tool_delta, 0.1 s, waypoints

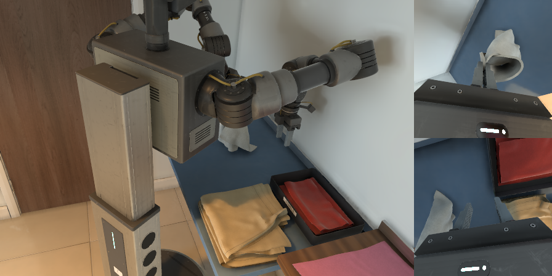R 333 732 1108, 0 100 0, 35 0 -94, 50. L 142 644 1273, 40 82 41, -57 57 -59, 4. Base. Camera 924, 3 56 83, 100 -5 0

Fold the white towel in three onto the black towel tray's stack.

R500500500500500499500 L500500500500499500498 B500500500
